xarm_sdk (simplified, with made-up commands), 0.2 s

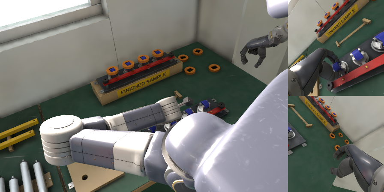R 420 -399 152, 0 1 -100, 97 25 0, 34, tips 15 22 125, 24 71 126, 6 71 125, -10 40 66, -21 39 59. L 417 113 61, 0 4 -100, -100 0 0, 29, tips 16 -25 124, 24 -69 125, 6 -69 125, -10 -43 56, -22 -42 51. Base. Camera -83 385 760, 66 -33 -68, -51 -86 -8
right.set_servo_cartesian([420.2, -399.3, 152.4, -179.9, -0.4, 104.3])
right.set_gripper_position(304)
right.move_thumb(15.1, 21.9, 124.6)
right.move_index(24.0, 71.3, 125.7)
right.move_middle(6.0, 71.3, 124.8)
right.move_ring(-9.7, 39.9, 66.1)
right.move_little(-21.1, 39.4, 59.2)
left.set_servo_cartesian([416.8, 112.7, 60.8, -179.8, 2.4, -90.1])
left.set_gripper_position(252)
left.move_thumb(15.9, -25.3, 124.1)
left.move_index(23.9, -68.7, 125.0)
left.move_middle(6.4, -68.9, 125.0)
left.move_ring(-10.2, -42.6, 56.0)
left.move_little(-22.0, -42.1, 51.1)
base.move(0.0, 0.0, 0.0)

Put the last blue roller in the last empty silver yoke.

right.set_servo_cartesian([419.9, -399.0, 152.7, -179.9, -0.4, 104.3])
right.set_gripper_position(308)
right.move_thumb(15.2, 21.9, 124.6)
right.move_index(24.0, 71.2, 125.7)
right.move_ring(-9.8, 39.8, 66.0)
right.move_little(-20.8, 39.5, 59.3)
left.set_servo_cartesian([416.8, 112.1, 57.7, -179.8, 2.3, -90.2])
left.set_gripper_position(123)
left.move_thumb(18.0, -46.5, 118.0)
left.move_index(22.6, -58.1, 122.2)
left.move_middle(5.9, -58.8, 121.7)
left.move_ring(-10.4, -42.9, 55.9)
left.move_little(-21.5, -41.8, 51.3)
base.move(-0.2, 0.1, 0.0)
